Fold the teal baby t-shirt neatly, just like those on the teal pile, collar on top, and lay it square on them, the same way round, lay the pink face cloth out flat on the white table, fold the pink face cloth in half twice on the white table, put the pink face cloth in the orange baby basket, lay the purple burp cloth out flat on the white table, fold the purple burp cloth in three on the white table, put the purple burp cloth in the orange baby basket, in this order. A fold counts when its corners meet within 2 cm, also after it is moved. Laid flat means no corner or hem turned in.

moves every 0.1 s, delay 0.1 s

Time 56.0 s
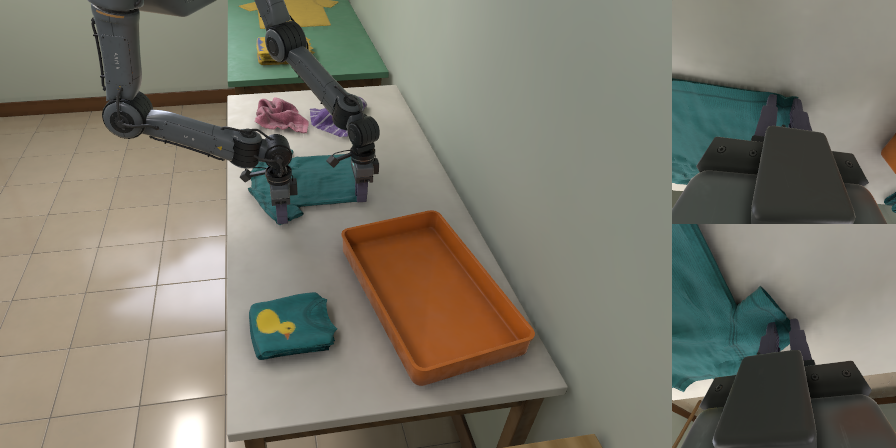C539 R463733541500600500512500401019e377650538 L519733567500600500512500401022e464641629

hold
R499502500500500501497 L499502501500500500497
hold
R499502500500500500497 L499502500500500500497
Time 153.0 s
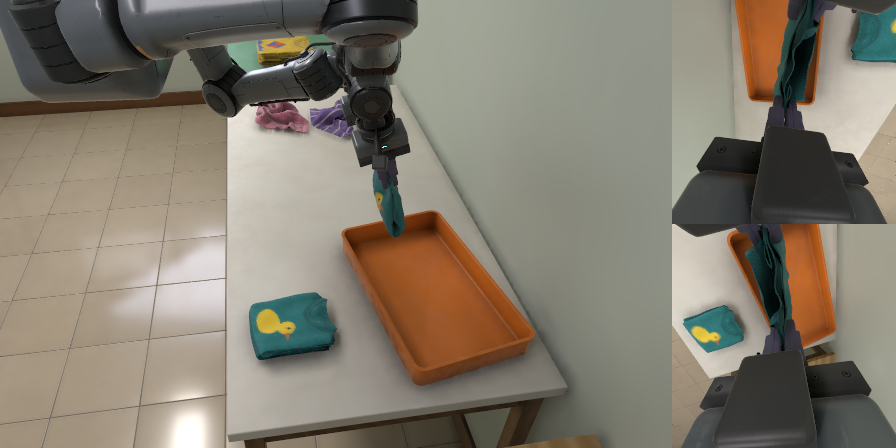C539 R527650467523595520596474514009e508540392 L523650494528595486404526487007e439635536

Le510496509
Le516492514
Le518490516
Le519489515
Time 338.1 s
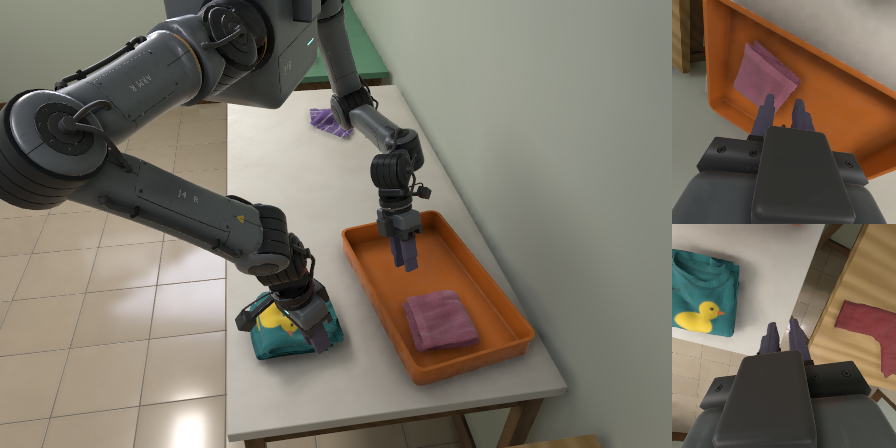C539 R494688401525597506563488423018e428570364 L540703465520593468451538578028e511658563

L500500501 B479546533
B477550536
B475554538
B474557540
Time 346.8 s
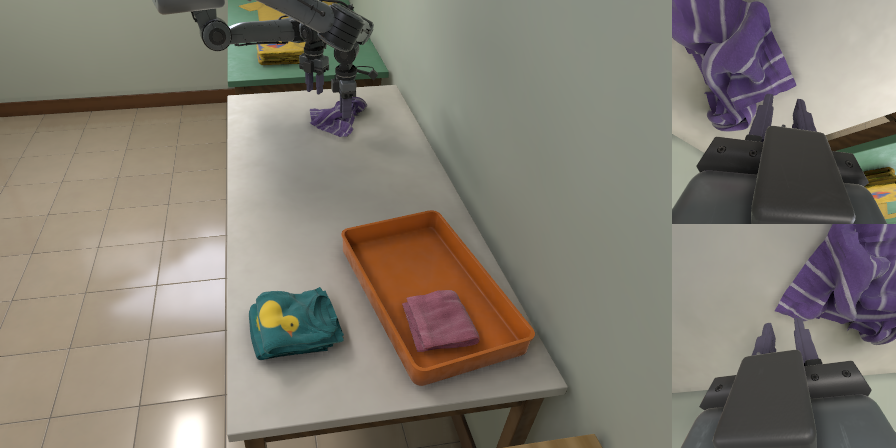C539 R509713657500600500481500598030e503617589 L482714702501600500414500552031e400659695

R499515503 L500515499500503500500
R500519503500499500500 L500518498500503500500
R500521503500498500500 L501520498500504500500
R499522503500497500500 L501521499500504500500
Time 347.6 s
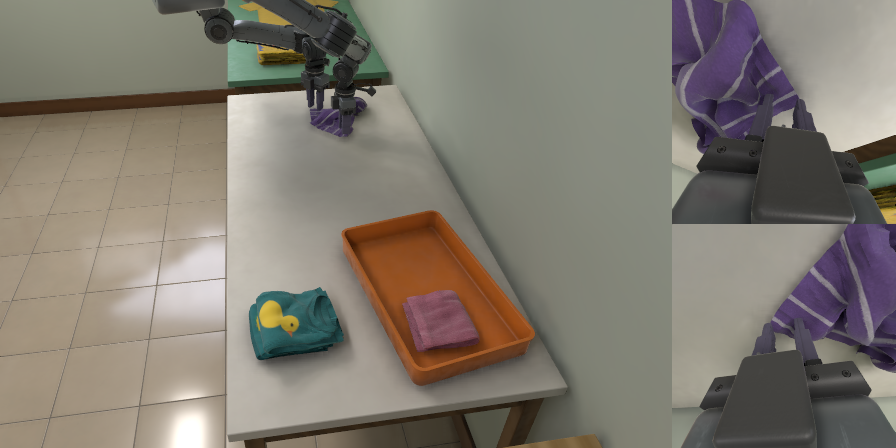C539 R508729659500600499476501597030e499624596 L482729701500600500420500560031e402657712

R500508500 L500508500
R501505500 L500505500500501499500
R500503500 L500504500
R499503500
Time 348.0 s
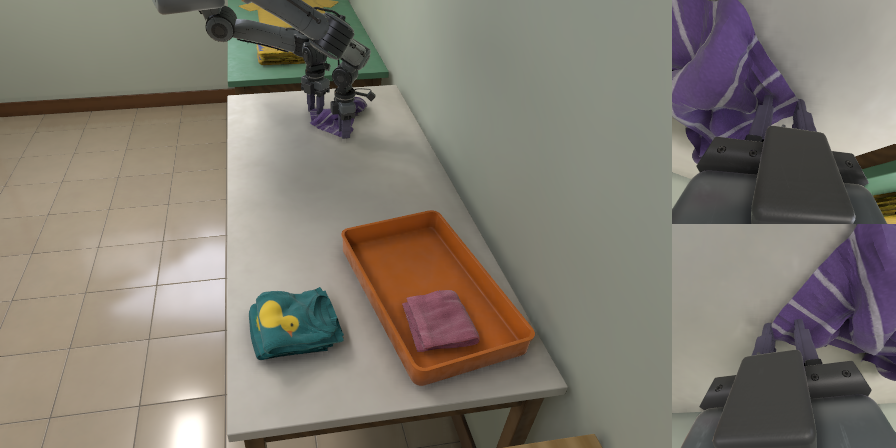C539 R508733659500600500476500597030e497625597 L482733701500600500421500561031e402657715

L500502500500500500497
L500502500500500500509
hold
hold
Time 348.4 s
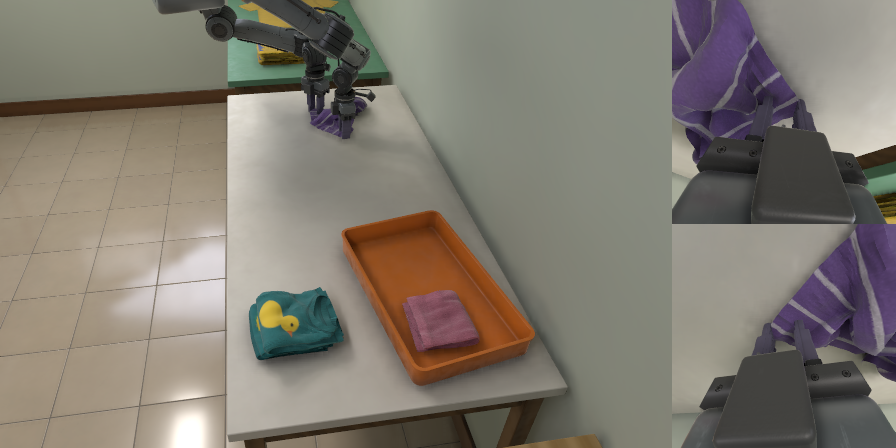C539 R508733659501600500476500597030e497625597 L482733701500600500421500561031e402657715

hold
hold
hold
hold
R499502500500500501497 L499502500500500500497
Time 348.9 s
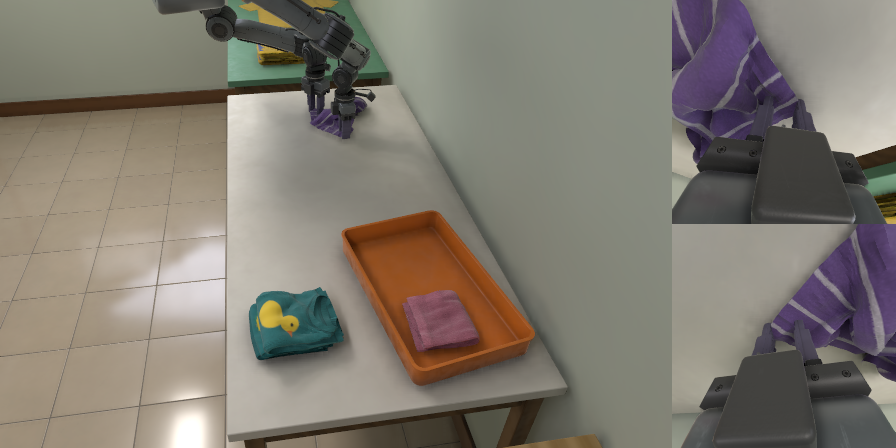C539 R508733659501600500476500597030e497625597 L482733701500600500421500561030e402657715

hold
hold
R499502499500500500497 L499502500500500500508
hold
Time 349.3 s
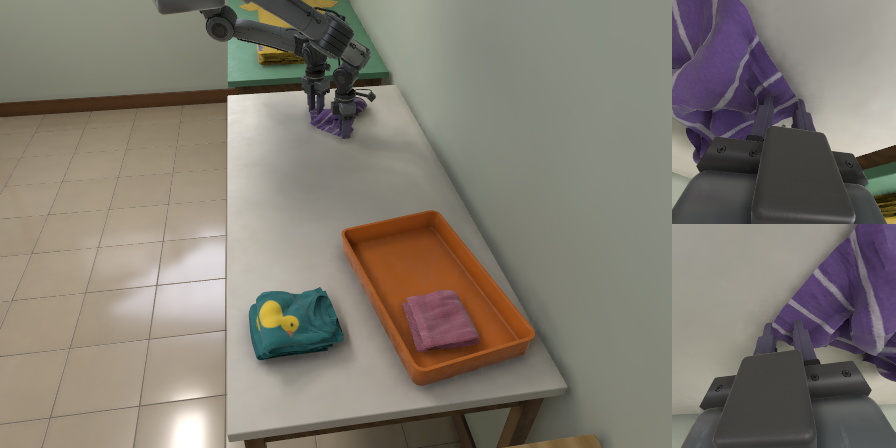C539 R508733659500600500476500597024e497625597 L482733701500600500421500561027e402657715

R499502499500500500497 L499502499500500500497
hold
R499502499500500500497
L498502500500500500508
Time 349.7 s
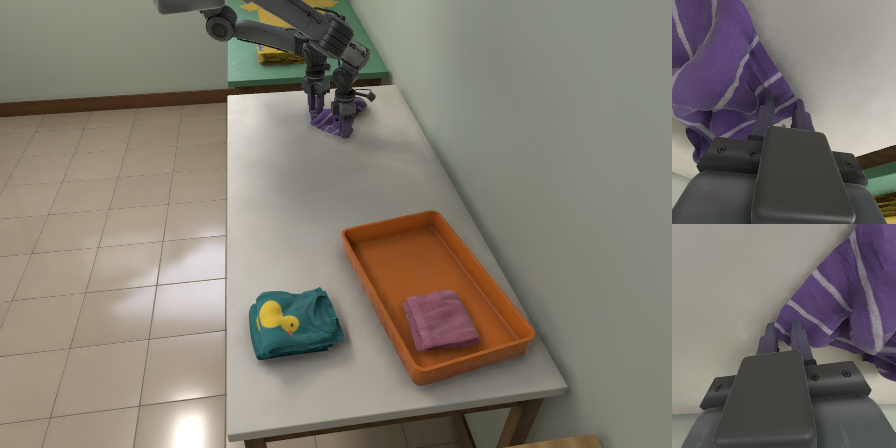C539 R508733659500600500476500597019e497625597 L482733701500600500421500561027e402657715

R499502499500500500497
L499502500500500500508
R499502499500500500497 L499502499500500500497
hold
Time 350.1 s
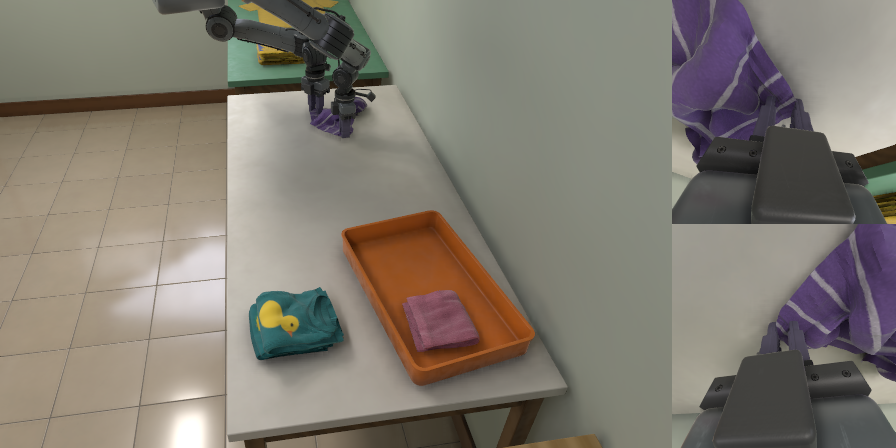C539 R508733659500600500476500597014e497625597 L482733701500600500421500561025e402657715

R499502500500500500497
L499502499500500500508
R499502499500500500497 L499502499500500500497
hold
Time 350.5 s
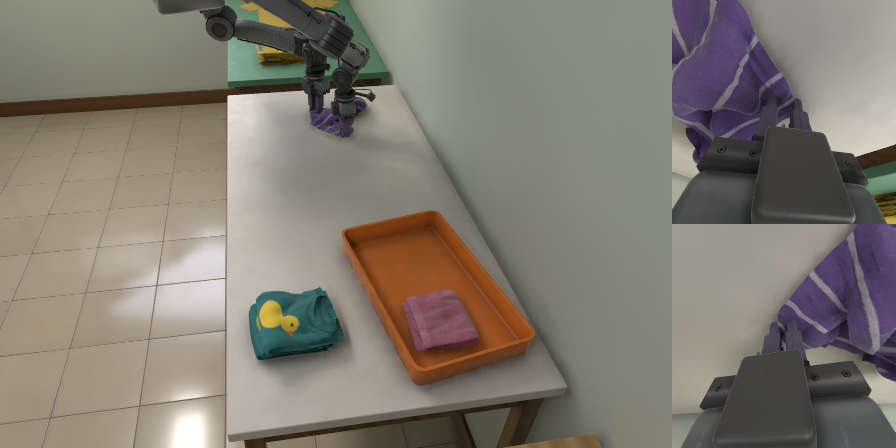C539 R508733659500600500476500597006e497625597 L482733701500600500421500561021e402657715

R499502499500500501497
hold
L498502500499500500497
hold
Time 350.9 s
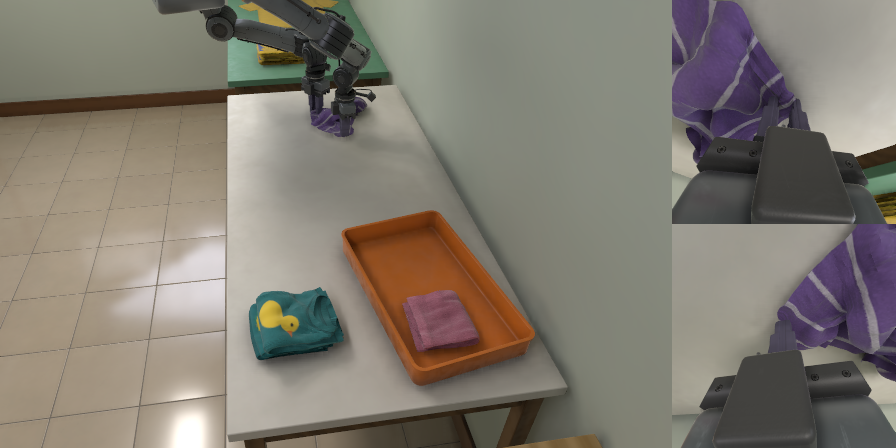C539 R508733659500600500476500597000e497625597 L482733701501600500421500561016e402657715

L499502499500500500497
hold
L499502499500500501497
hold
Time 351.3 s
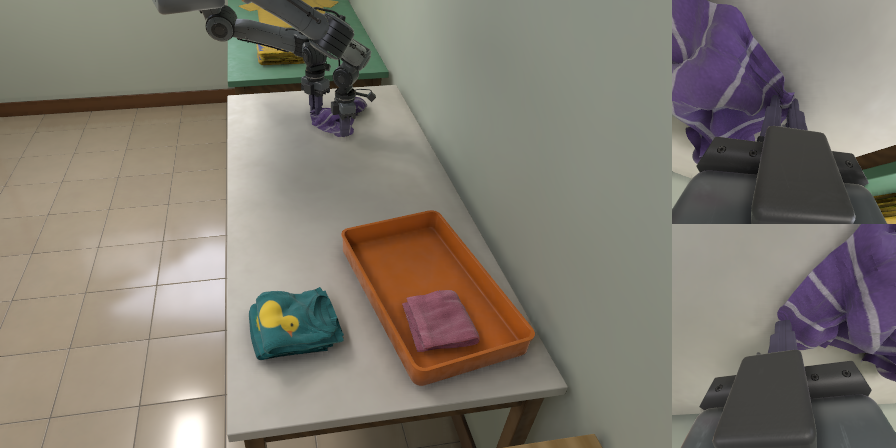C539 R508733659500600500476500597000e497625597 L482733701500600500421500561010e402657716

L499502499500500500497
hold
L498502499500500500497
hold
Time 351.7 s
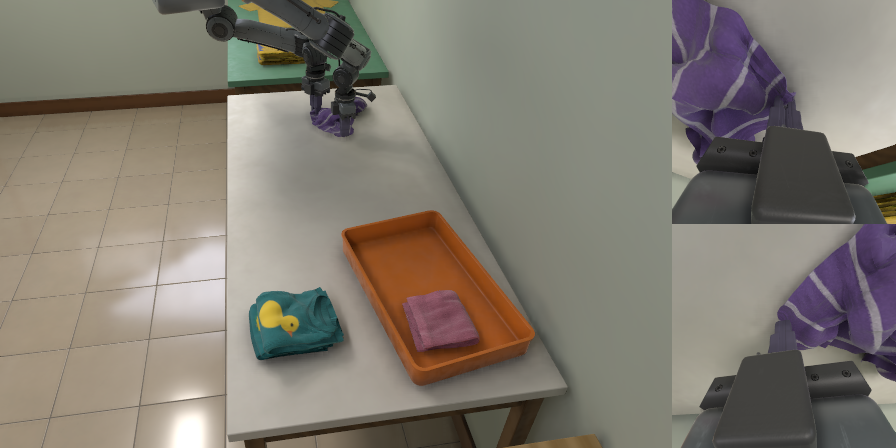C539 R508733659500600500476500597000e497625597 L482733701500600500421500561002e402657715

hold
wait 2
R499498499 L499502499500500500508
R499494499
R500491499
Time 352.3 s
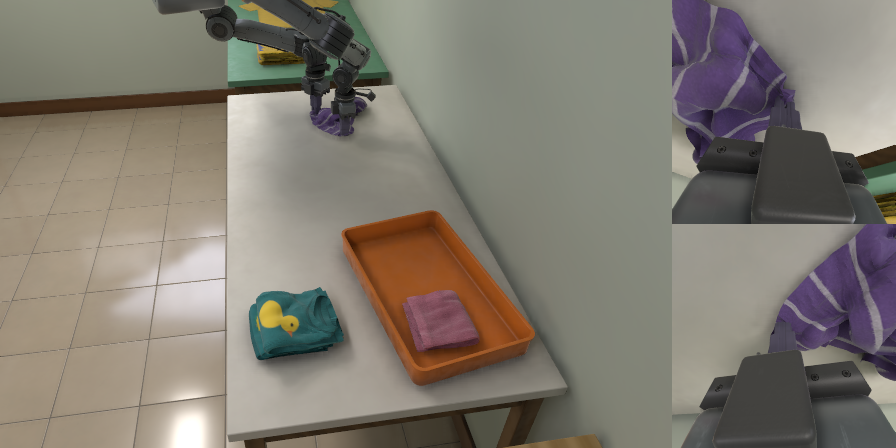C539 R508733659500600500476500597000e498625597 L482733701500600500421500561002e402657715

R501490500
R501493500
hold
hold
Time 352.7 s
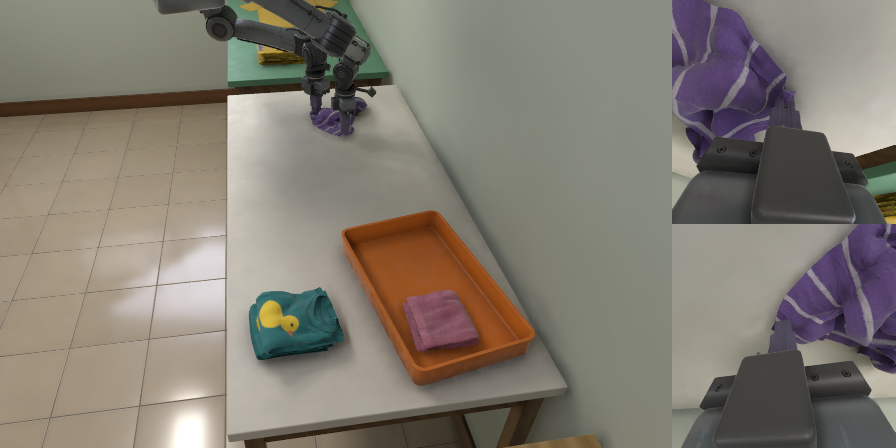C539 R508729659500600500476500597000e499624595 L482733701500600500421500561003e402657715

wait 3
R499500501500500500536
R498499503
R498499505
R499498506
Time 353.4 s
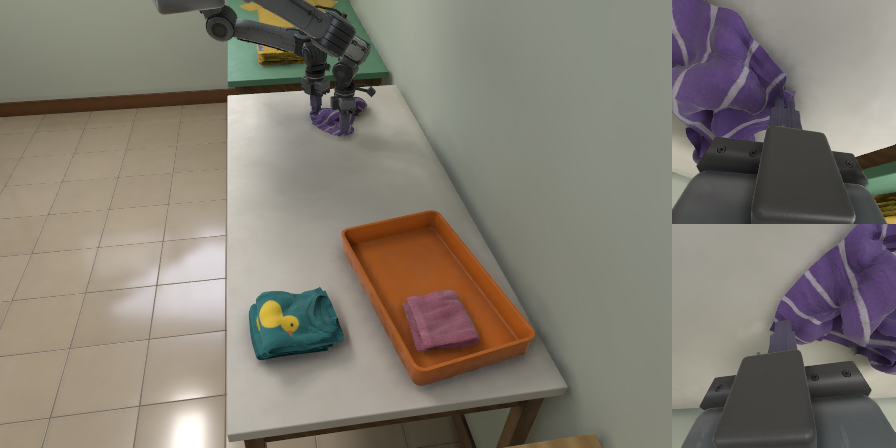C539 R508729660500600500476500597000e499624596 L482733701500600500421500561003e402657715

R498498507500499500500
R498499508
R498500508
R498500506
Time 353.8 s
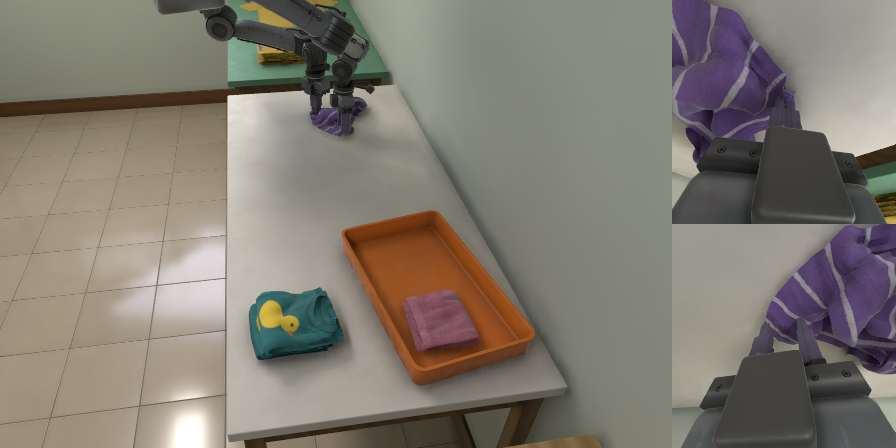C539 R507728663500600500475500597036e498624599 L482733701500600500421500561003e402657715

R499501503500499500500
R499503501
R499506500
R499509499
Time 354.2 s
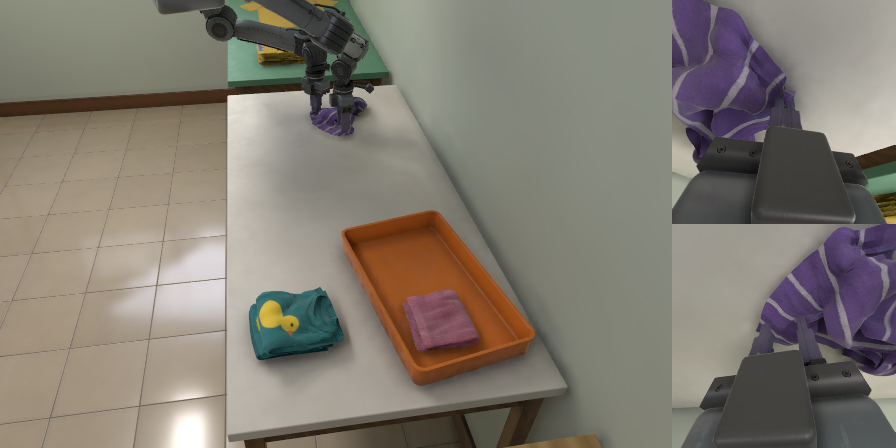C539 R507729665500600500474500597036e498624601 L482733701500600500421500561003e402657715

R500509500
R500508500
R501506500
R500505499
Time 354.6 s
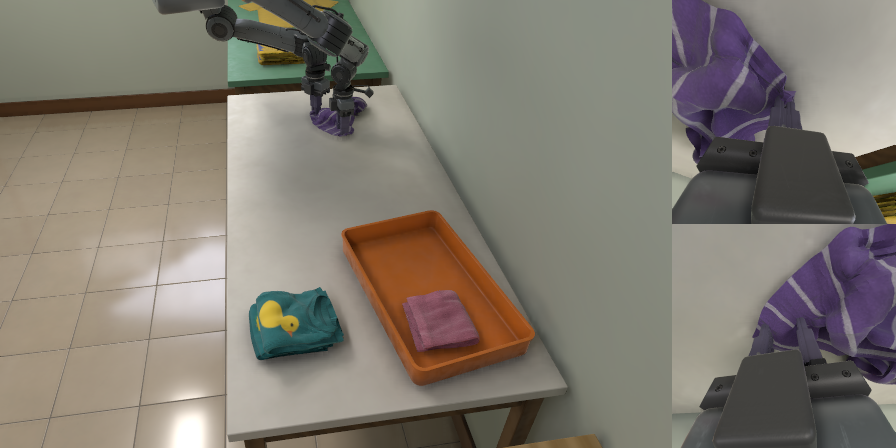C539 R507733665500600500474500597036e496625602 L482733701500600500421500561003e402657715

hold
R500503499
hold
hold
R500503499499500499497
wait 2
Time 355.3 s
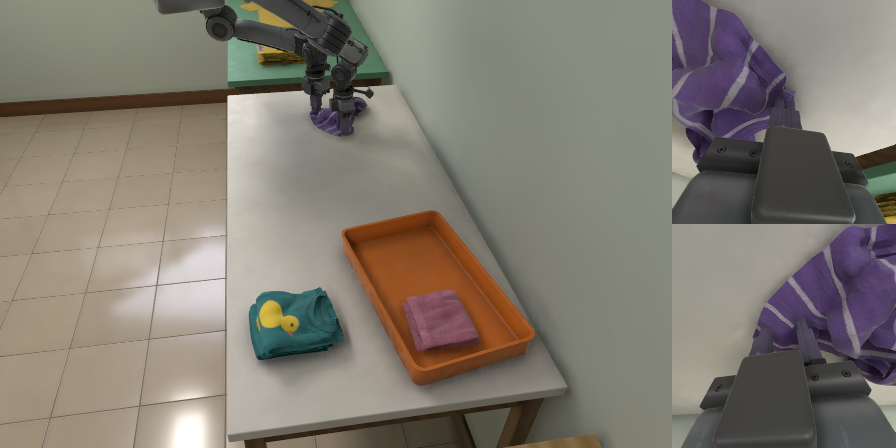C539 R507733665500600500474500596036e496626602 L482733701500600500421500561003e402657715

R500503499500501500496
hold
R500503498499500500497
hold
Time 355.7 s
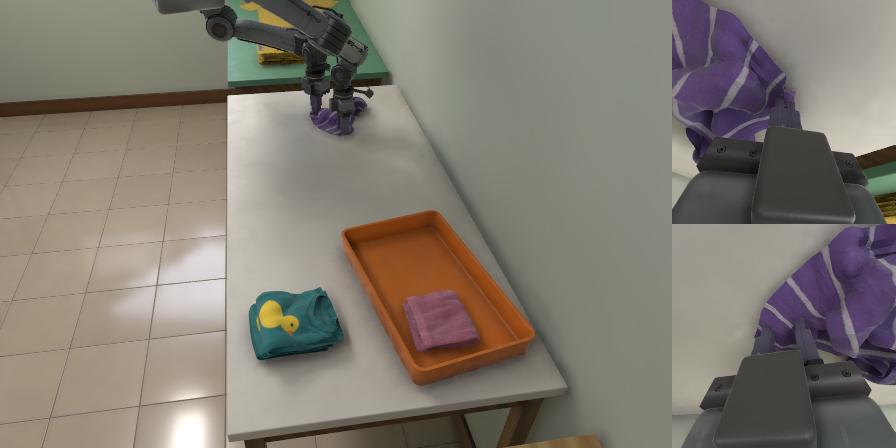C539 R507733665500600501474499597032e496626602 L482733701500600500421500561003e402657715

R500503498500500499497
hold
R500503497499501500497
hold
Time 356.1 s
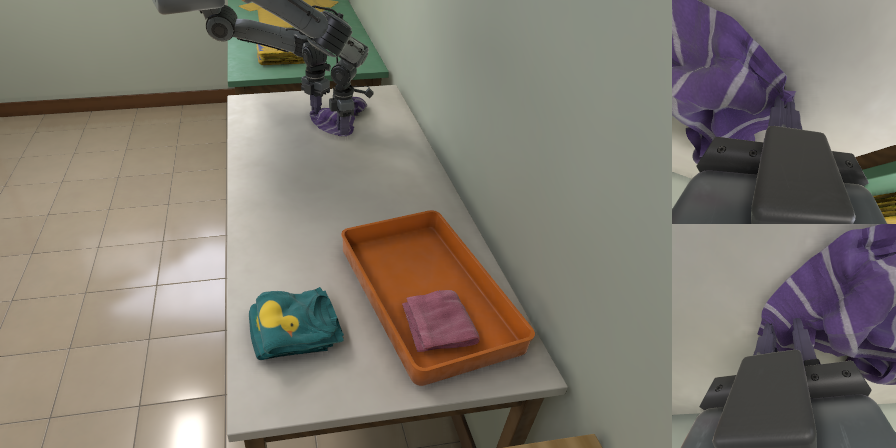C539 R507733665500600501474499597027e496626602 L482733701500600500421500561003e402657715

R499503498499500500497
hold
R499503497499500500497
hold
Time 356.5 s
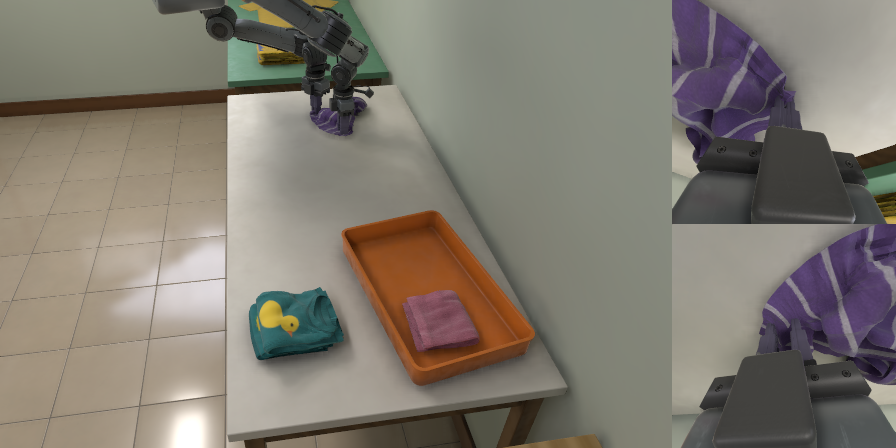C539 R507733665500600500474500597021e496626603 L482733701500600500421500561003e402657715

R499503497499500499497
hold
R499503497500500500497
hold
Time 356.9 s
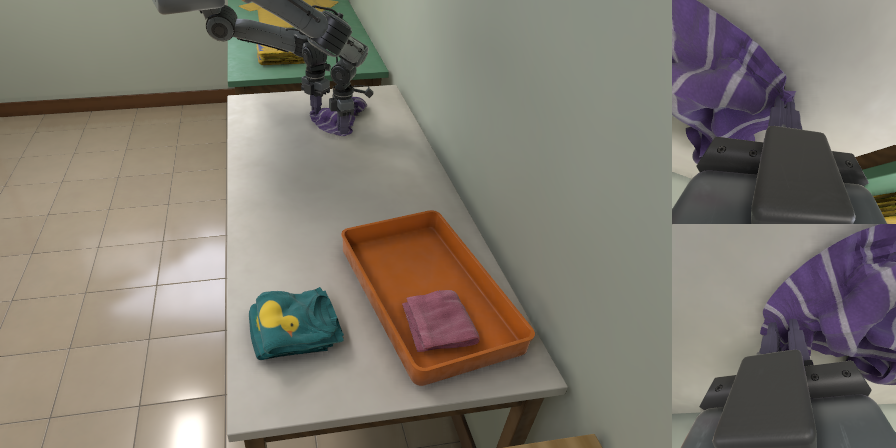C539 R507733665500600500474500597016e496626602 L482733701500600500421500561003e402657715

R499503497499500500497
hold
R499503498499500500497
hold
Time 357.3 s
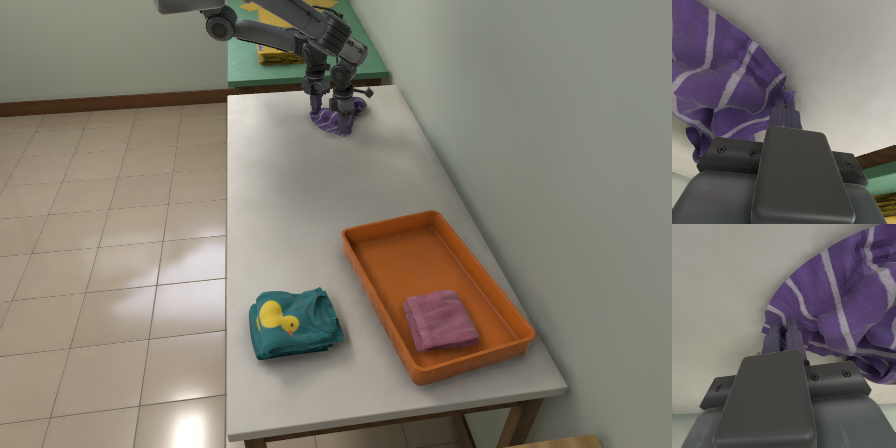C539 R507733665500600501474500597011e496626602 L482733701500600500421500561003e402657715

hold
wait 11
R500503497500500500497 L498502499500500500504
hold
R499503497499500500500
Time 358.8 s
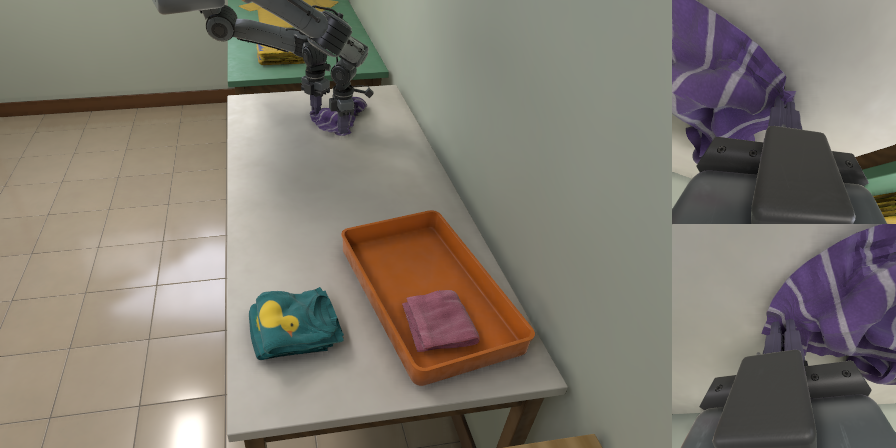C539 R507733665500600501474499597008e496626602 L482733701501600500421500561002e402657715

R499503498
R499503498499500500497 L499502499e495502493
Le491505486
Le489505486
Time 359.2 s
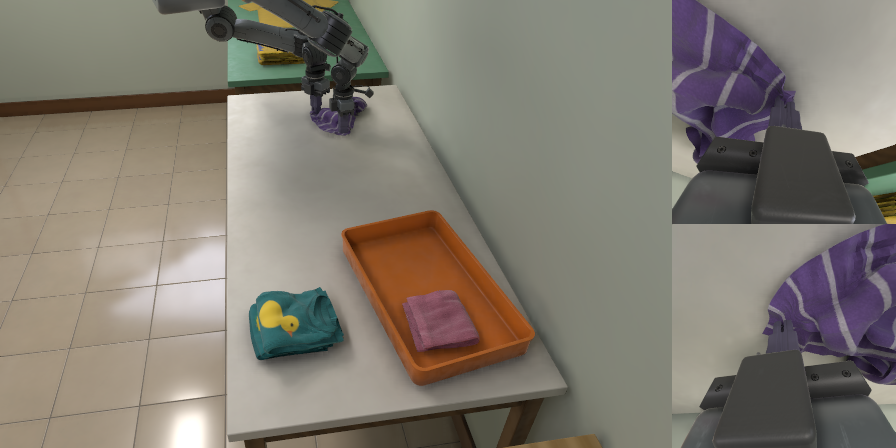C539 R507733665500600500474500597002e496626602 L482733701500600500421500562002e401657714

R499503498500500500504 Le489505487
Le490504488
Le491503489
Le492502489
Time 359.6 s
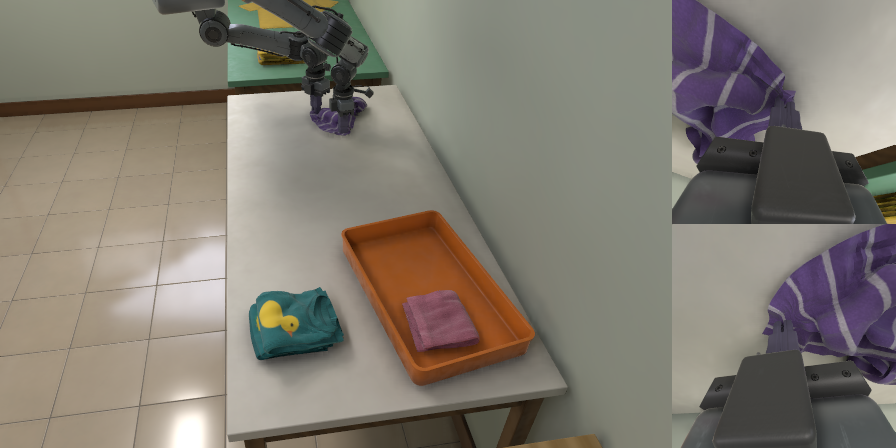C539 R507733665500600500474500597002e496626602 L482733701500600500421500561002e397659708

R499502498 L498501499
R499499497499501500500 L498497500
R498494495499503500500 L499493501
R498488495500504500500 L500488500499499500500
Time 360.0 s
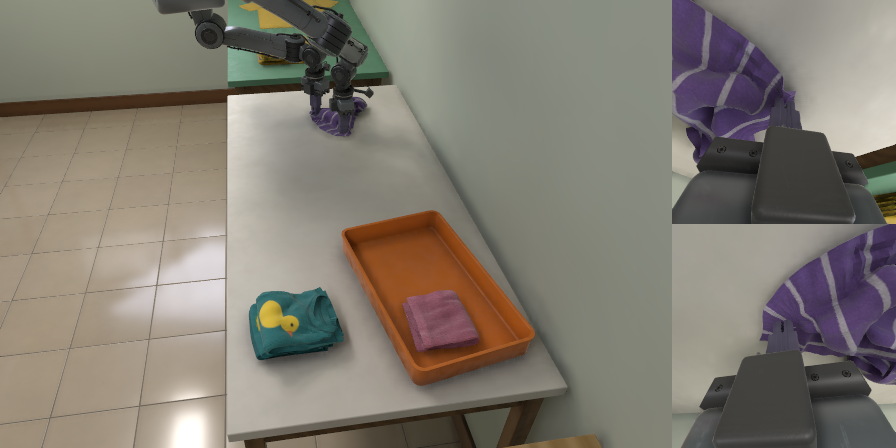C539 R507733664500600500475500597002e496626602 L482733701501600500421500561002e394660705

R500484495500504500500 L500485500
R499480493500506500500 L500481500500498501500
R498477492500507500500 L499477501
R498474491500507500500 L500474501500498500500
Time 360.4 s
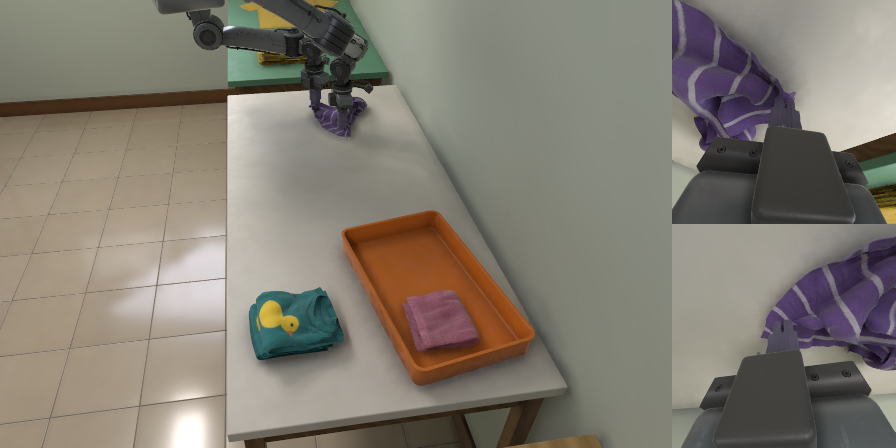C539 R506726662500600500482500598002e498624597 L482726701500600500420500560002e393660702

R498473491500508501500 L500473501500498500500
R498475491500508501500e508488488 L500475501500498500500
R498477492500507500500e510484492 L500477501
R498481494499506500500e509483495 L500480501500499500500
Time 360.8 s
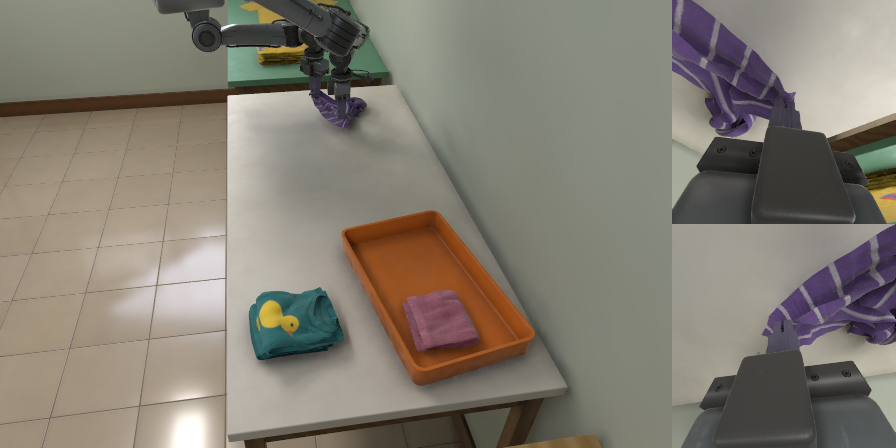C539 R505715658500600500494500600002e502619590 L482714702501600500418501558002e393660698

R499485495499504500500e508485497 L500485501501498501500
R499488496500503500500e506487497 L500489501e500500500
R499492497500503500500e504491498 L500492500e499500500
Le499500500
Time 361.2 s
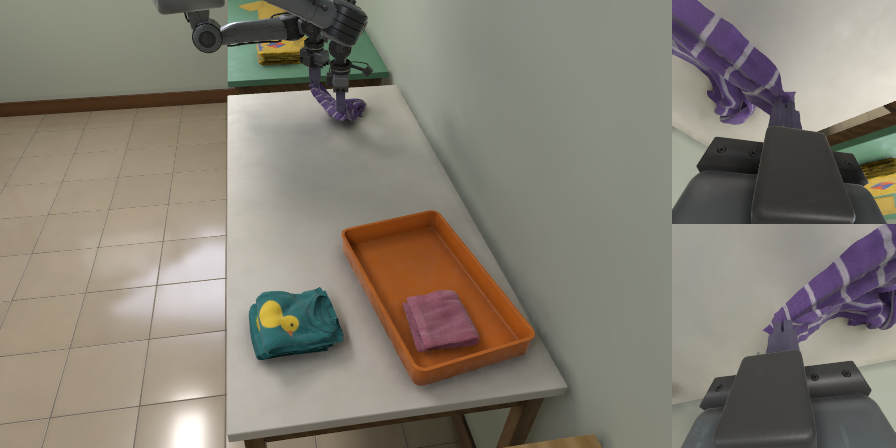C539 R505707656501600500501500600002e505613587 L482707702500600500417500556002e393660696

R500500500
R500500500 L500500501
hold
L500500500
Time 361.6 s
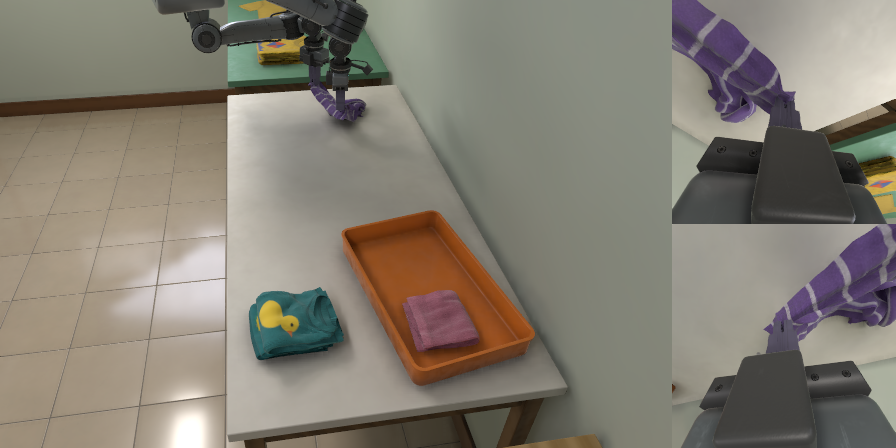C539 R504706655500600500502500600002e506612587 L482706702500600500417500556002e393660696

hold
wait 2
R500499500 L500499500
R501496500500501499500 L501496500500499499500
R502492499501502498500e504490497 L502492500500499497500
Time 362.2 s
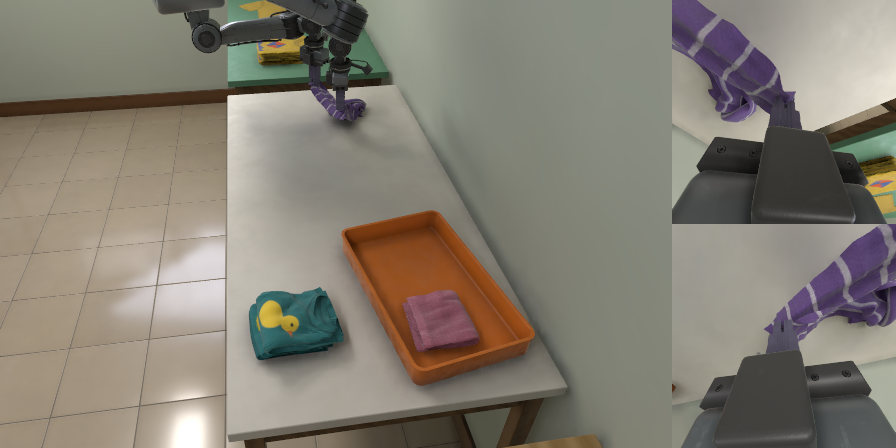C539 R504706655501600500502500600002e506612587 L482706702500600500417500556002e393660696

R502489499502502498500e506486495 L503489501501499497500
R503486498502502497500e505487494 L503487501502498497500
R504483499502503496500e504489493 L504483501502497496500
R503480500502504495500e505485494 L504480502501497495500
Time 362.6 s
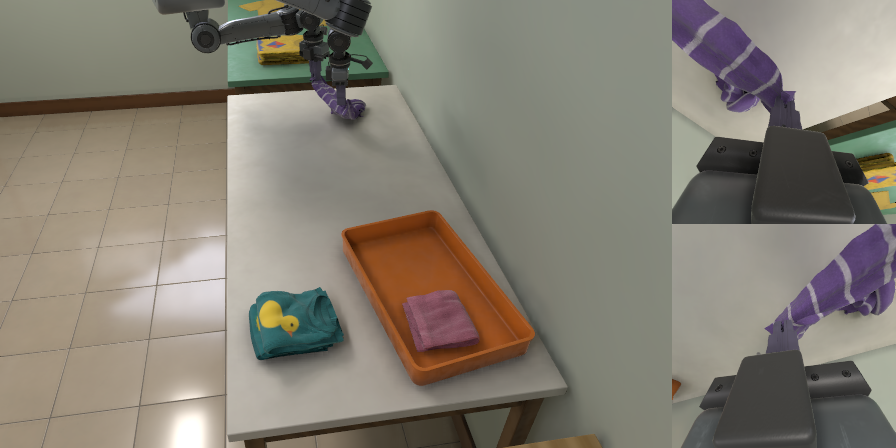C539 R506700655505600503505497600002e508607585 L483700702505600502416503554002e392660696

R503477499503505495500e506480495 L505477502502497494500
R504473499503505494500e506480493 L505473502503496493500
R505470500504505493500e506476496 L505470502503495492500
R504468501504506492500e508467499 L504468503503495492500
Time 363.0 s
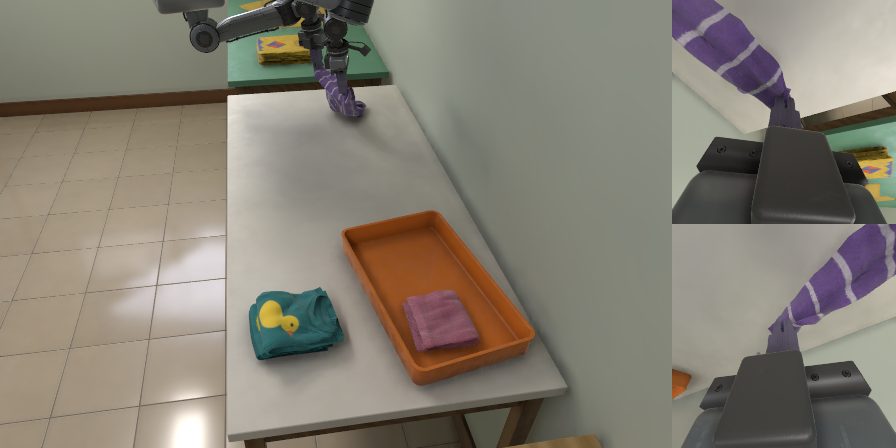C539 R507689655514599507512491599002e510599582 L485689703515599506414510549002e391660697

R503466501504507492500e507462504 L504466503503496491500
R503465501505507492500e504462505 L503465505503496491500
R502466502505506492500e504466503 L502466506503496491500
R502467503505506492500e501467507 L501467506503497491500
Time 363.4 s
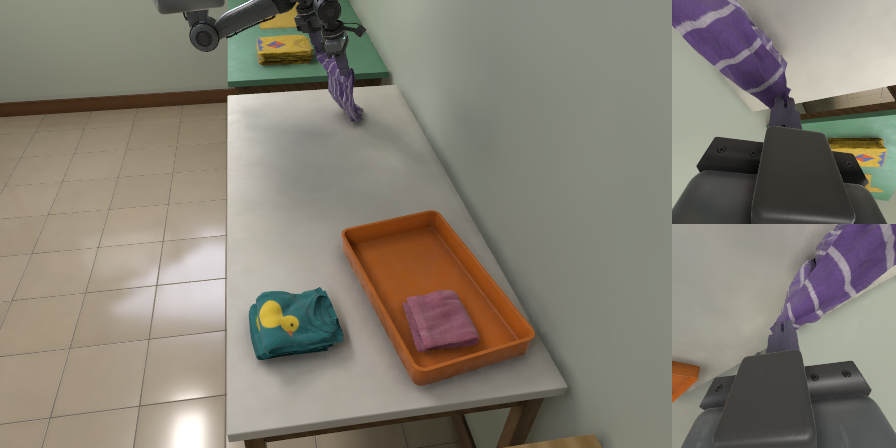C539 R508674656527595513520481596002e513583583 L487674705528595512413520544002e391661700

R501469505505505493500e500465510 L500469508503497492500e501500508
R501472506504505494500e499466512 L500472510502497493500e503502506
R501476504503505495500e497469514 L499476509502498494500
R501479504503504495500e496471513 L499478508502498495500
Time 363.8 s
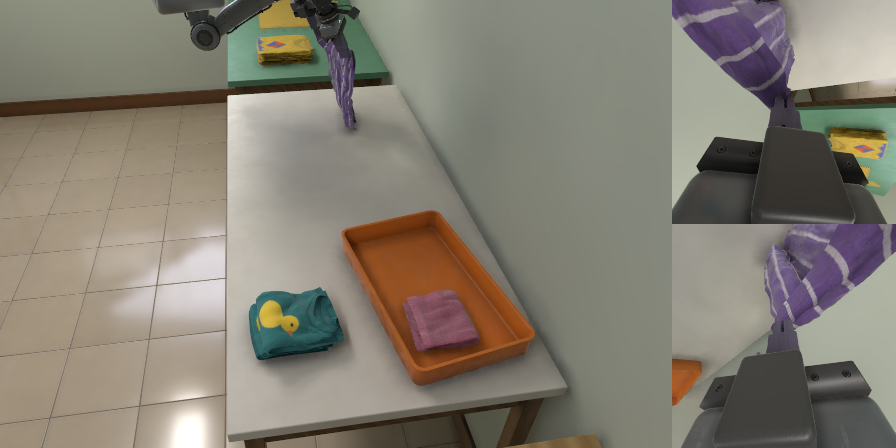C539 R508661658538591518525471593002e513569586 L487661708539591516414530542002e391661703

R501483503502503496500e496477511 L498483508502498496500
R501486502502503496500e496481510 L498486507502498496500
R500489502501503497500e496484510 L499489507502498497500
R501491501501502498500e495485509 L499491506501498498500
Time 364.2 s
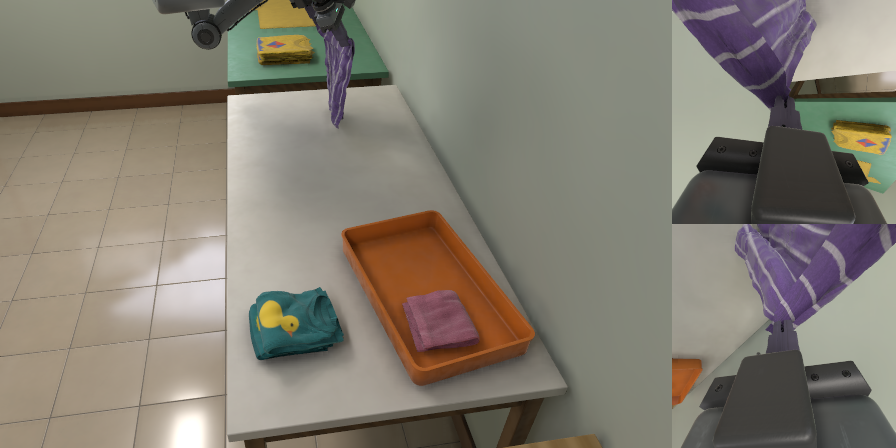C539 R508653660544587521527465590002e511558591 L486653710545587519416535541002e391660705

R501495500e497490505 L499494505
R501499498499501499500e500499503 L499499503
Re500501503
hold
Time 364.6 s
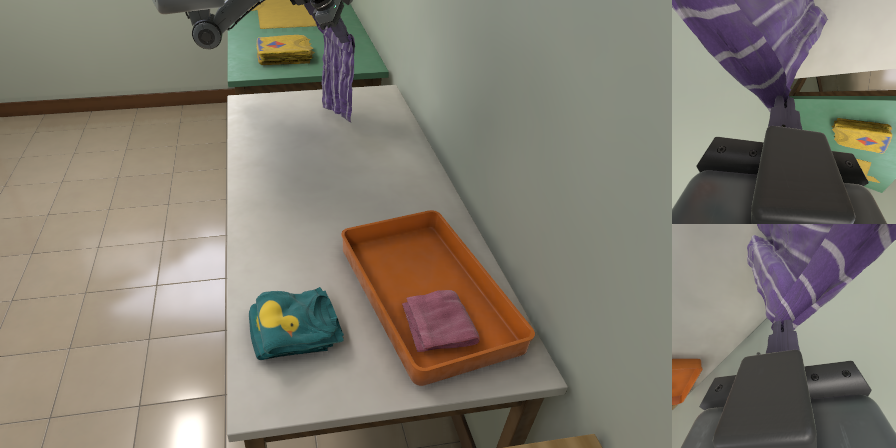C539 R508651661546586521527464589002e510554593 L486651711546587519416536541002e392660706

hold
hold
R502500498 L499500503
R502496498e500497500 L499496503e500495503
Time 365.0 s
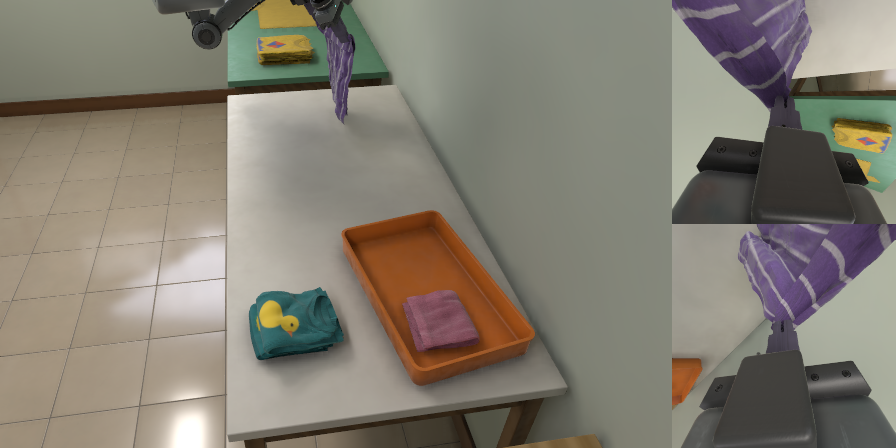C539 R508651661546586521527464589002e510554593 L486651711546587519416536541002e392660706

R501491498e501491501 L500490502e500489503
R501486498e500485501 L500485502e500483503
R502481498e500481500 L500481503e501481502
R502477498e499478499 L500477503e503480500
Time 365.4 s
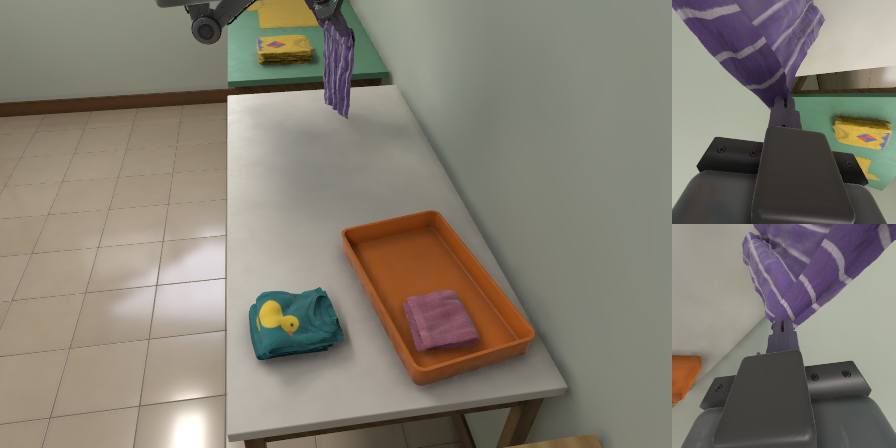C539 R508645661546586521527464589002e510550593 L486645711546587519416536541002e392656706

R501477498e499478500 L500477502e503480500
R501480498e500480500 L499480502e501480502
R501482498e500481500 L499481502e499480503
R502482498e500481501 L499481503e499480503
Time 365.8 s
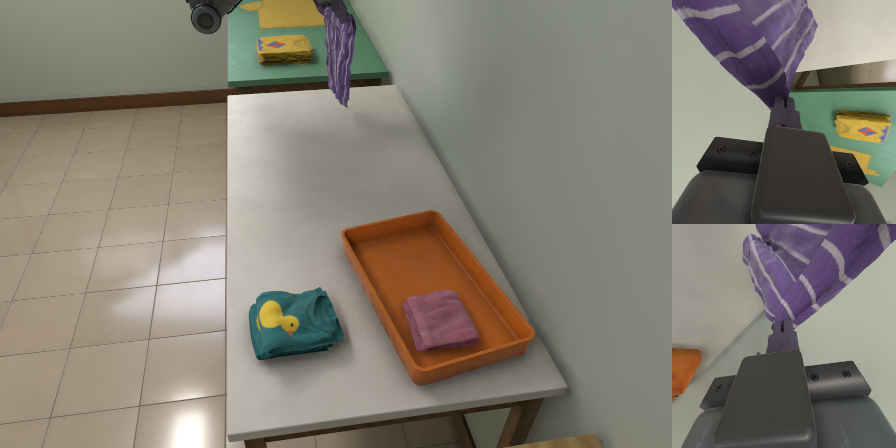C539 R508635661546586521527464589002e510540592 L486635711546587519416536540002e393647705

R502481498e500480500 L499481503e500480502
R501482498e500481501 L499482502e499480502
R501481498e500481501 L499481502e499479503
R502480498e500480501 L500481503e500479503
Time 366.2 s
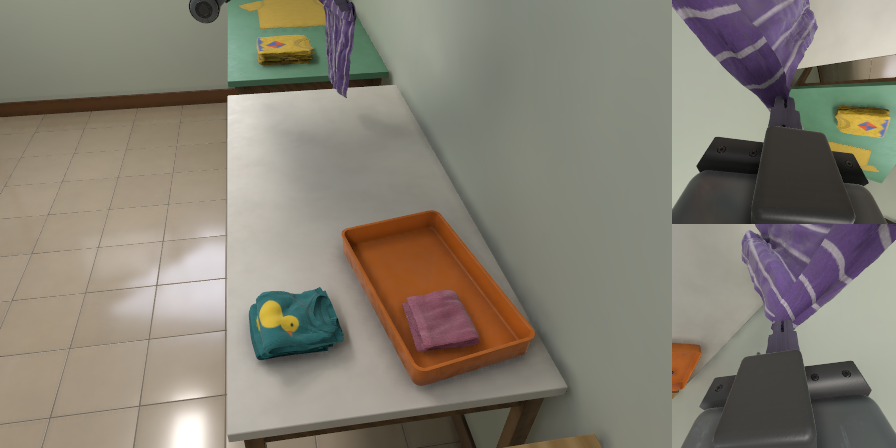C539 R508626661546586521527464589002e510531592 L486626710546587519416536540002e393638705

R502480498e500480500 L500480503e500480502
R502481498e500480500 L499480502e500480502
R501483498e500481501 L499483502e499480503
R501482498e500481501 L499482503e499480502
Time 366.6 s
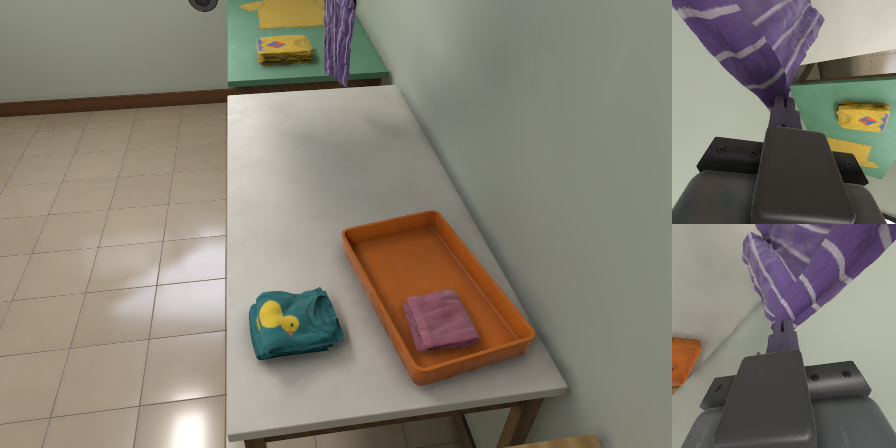C539 R508617661546586521527464589002e510522592 L486617710546586519416536540002e393629705

R501482498e500481501 L499482503e499480502
R502481498e500480500 L500481502e500480502
R502481498e500481500 L499481502e500480503
R502481498e500481501 L499481502e499480503
